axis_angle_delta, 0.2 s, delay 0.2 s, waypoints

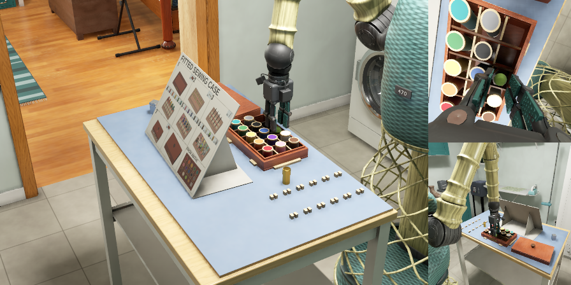R 485 -249 84, 0 0 -100, -99 13 0, 34. Base. Camera 1631 1027 1032, -49 -70 -51, -81 59 -3

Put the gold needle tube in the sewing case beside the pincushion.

position: 6.2 9.1 2.0; rotation: 0.01 0.47 0.88 0.3
base: 0.0 0.0 0.0
